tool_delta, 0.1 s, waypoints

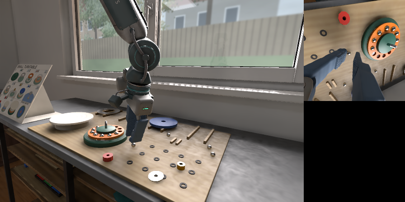R -58 197 470, -14 96 26, -45 -30 84, 22. Camera 251, 1 19 98, 100 -3 0

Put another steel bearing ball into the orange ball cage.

R498492511501500501500
